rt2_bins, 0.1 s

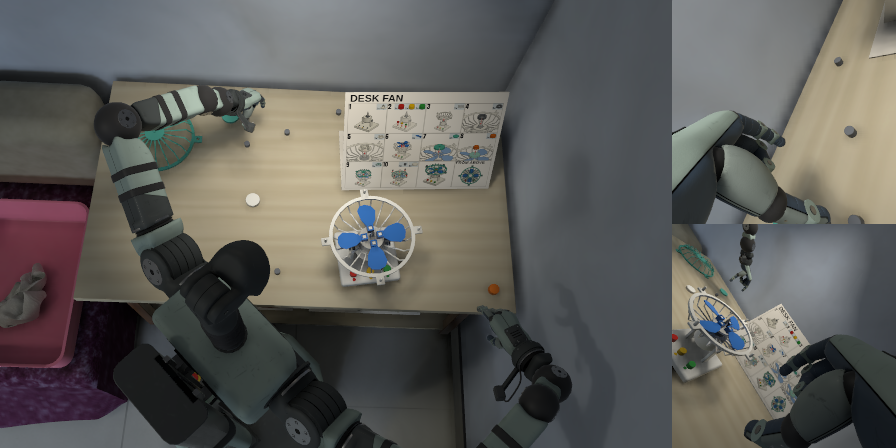R 461 -331 311, 13 36 -92, 33 86 39, 35, tips 12 7 104, 13 72 105, 6 37 62, -9 34 55. L 507 466 130, 2 -7 -100, -96 -27 0, 47, tips 13 1 105, 12 -80 106, 5 -36 62, -8 -34 55. Base. Camera -7 -260 1580, 29 23 -93, 71 -70 5

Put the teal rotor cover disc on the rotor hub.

0 128 128 128 128 128 128 144 128 128 128 128 128 128 128 128 128 128 128 128 129 147 120 131 128 122 109 128 128 128 128 128 128 128 128 128 128 128 128 128 128 128
